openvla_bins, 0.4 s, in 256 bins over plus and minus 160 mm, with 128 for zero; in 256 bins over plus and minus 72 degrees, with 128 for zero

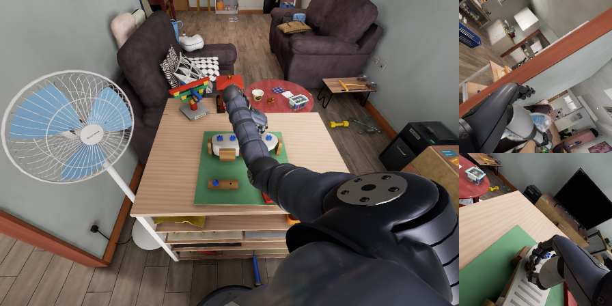R 111 -95 844, 0 66 75, 99 -10 9, 20, tips 15 27 124, 24 63 126, 6 61 126, -10 40 66, -22 39 60. L -581 119 127, 36 -78 51, 93 25 -26, 96, tips 15 12 123, 21 -106 124, 4 -106 125, -13 -107 122, -28 -104 102. Base. Head -37 49. Camera 1467, 0 -66 -75

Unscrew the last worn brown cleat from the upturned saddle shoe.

128 129 129 128 94 91 6 129 139 125 128 124 126 127 123 126 128 128 125 129 128 125 128 128 128 128 128 128 255 128 128 128 128 128 128 128 128 128 128 128 128 128 128 128 128 128 128 128 128
